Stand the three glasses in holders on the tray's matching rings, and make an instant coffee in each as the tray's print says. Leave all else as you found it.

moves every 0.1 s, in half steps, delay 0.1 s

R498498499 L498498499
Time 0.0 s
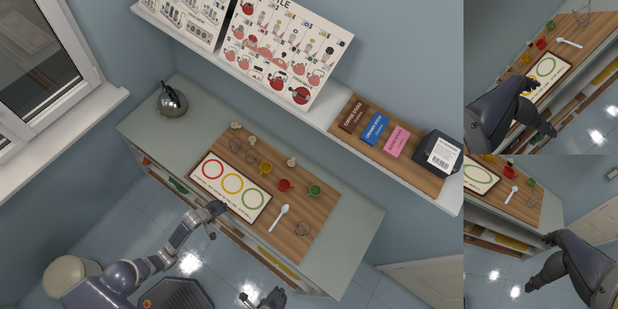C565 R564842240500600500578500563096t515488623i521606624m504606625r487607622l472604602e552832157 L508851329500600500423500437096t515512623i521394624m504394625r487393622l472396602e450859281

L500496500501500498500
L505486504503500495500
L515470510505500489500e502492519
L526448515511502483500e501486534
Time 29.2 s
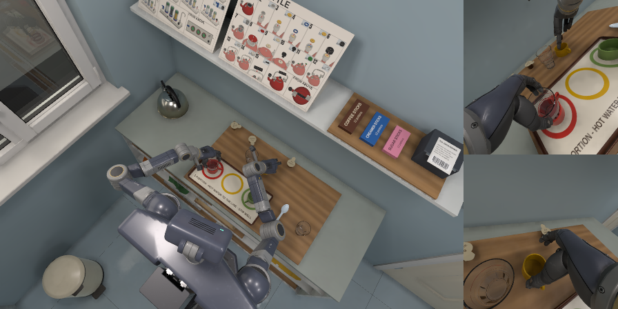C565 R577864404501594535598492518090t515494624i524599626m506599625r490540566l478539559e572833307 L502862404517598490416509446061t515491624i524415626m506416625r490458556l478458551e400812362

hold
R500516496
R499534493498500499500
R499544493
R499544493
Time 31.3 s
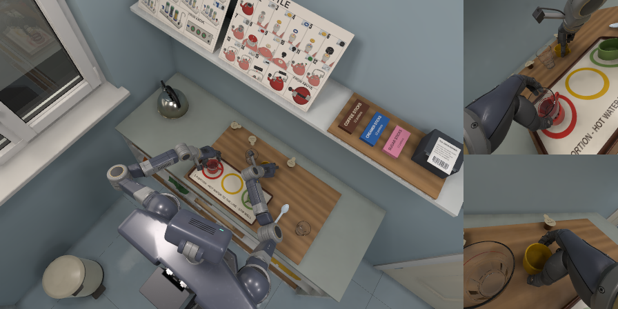C565 R576877403502594535598492518072t515503625i524590626m506590625r490540566l478539559e570838304 L502862404517598490416509446061t515491624i524415626m506416625r490458556l478458551e400812362

Rt500510500i500489500m500488500
Rt500505500i500495500m500495500
Rt500503500i499501500m500500499
Rt500510500i499499500m500499499r500500498l501501498
Rt500515499i499496499m500495498r500500497
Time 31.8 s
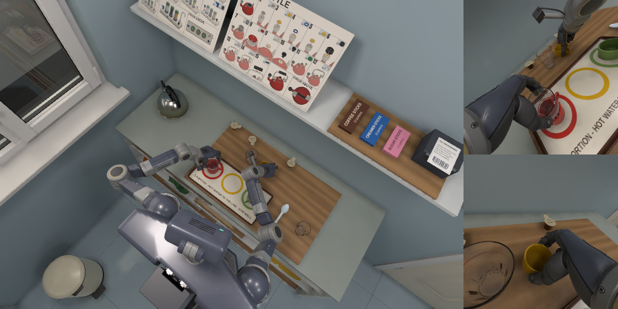C565 R576877403502594535598492518063t515506625i524584626m506583626r490540566l478539559e570838304 L502862404517598490416509446061t515491624i524415626m506416625r490458556l478458551e400812362

Ri499494499l501501497
Rt501514499i499492499m500492499r500500497
Rt501514499m500491499r500500497l500500498
Rl500500498
Rr500500497l500500498 Lt500482498m501509499r500499499
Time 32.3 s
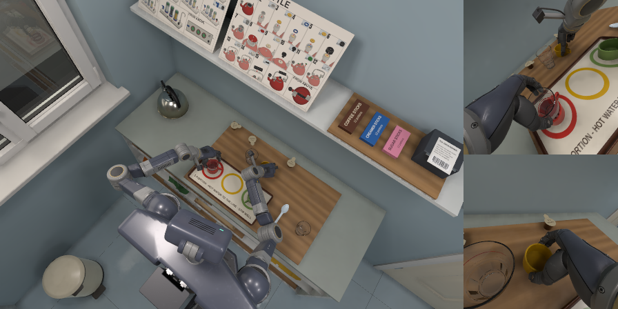C565 R576877403502594535598492518061t515508624i524584625m506583625r490540561l479540555e569838304 L502862404517598490416509446061t515491624i524415626m506416625r490458556l478458551e400812362

hold
R500482496m500492499r500501497l500501498 Lt500491500i499504500m501505500
R498454495 Lt501500500i499500500m499500500r500501500
R483438489 L500500496t500502500i500498500m499499500
R454440475t500515499r499501498l500501498e502492505 Lt500502500i500497500m499497500
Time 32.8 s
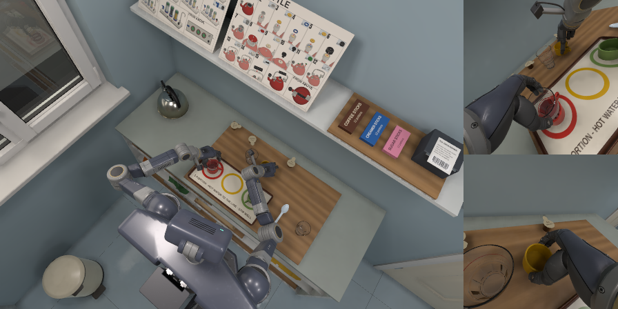C565 R576872403502594535598492518061t515508624i524584625m506583625r490541558l479541553e570837305 L502862404517598490416509446062t515492624i523414626m506415625r490457556l478458551e400812362

R427456462e492502503 Lt500503500i500496500m500496500
R411478455e480512499 Lt500508500i500492500m500492500r500501502l500501501
R402496450r500502499e471518499 L501490498t500513500i500489500m501487500r500501506l501503503
R400500449e466518501 L501478498i500491500r500501505l501502505
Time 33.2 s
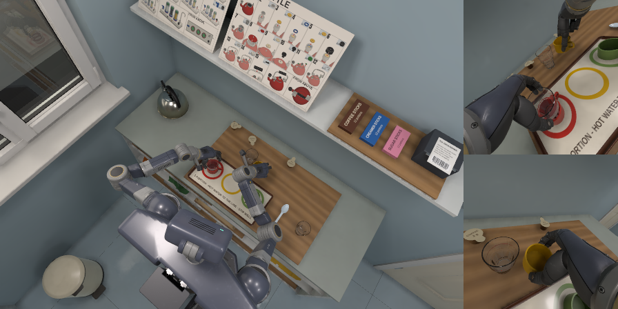C565 R562863396502594535598492518061t515508624i524584625m506583625r490542556l478542551e568837305 L502863404517598490416509446071t515496624i523409626m506410625r490459556l478459551e400812361

R400502449e462514504 L499462497498500499500
R406500452e462510506 L498444499494500495500r500499504l500500502
R420510459e463510502 L493428501487498489500l500500502
R440526469e470512497 L489414504479498483500
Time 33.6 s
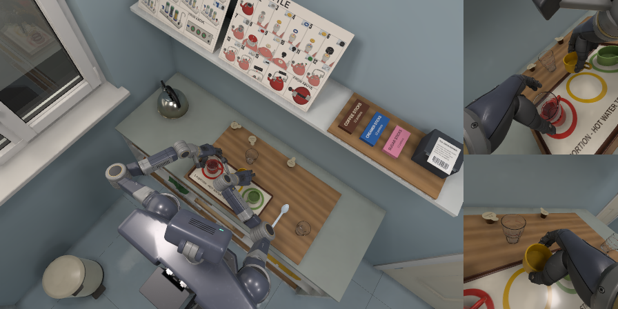C565 R540863386502594535598492518061t515508624i524584625m506583625r490543556l478542551e560841306 L501855404518598488416509446092t515507624i523400626m506400625r490460562l479461556e400809362

R463540480 L488406503473498478500r500500502l500500502
R485546490 L485404504468496474500l500500502
R495544496 L484410506470496474500e499506497
R499534497 L488424503474498476500r500501501l501500502e500502500
